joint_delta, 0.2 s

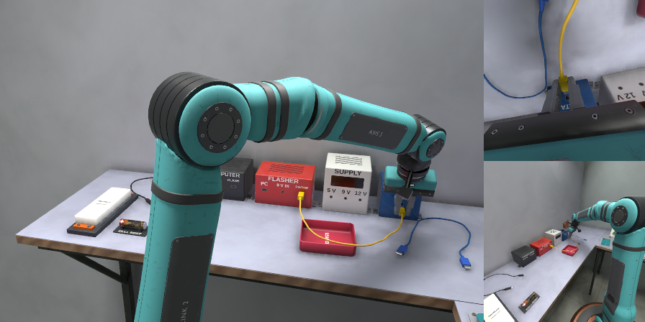R joints 30 5 102 15 59 -49, 687 -300 52, 32 8 -95, -23 97 0, 14. Camera -344 -370 543, 83 42 -36, 45 -89 0

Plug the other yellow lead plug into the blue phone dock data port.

R495502497503491497486
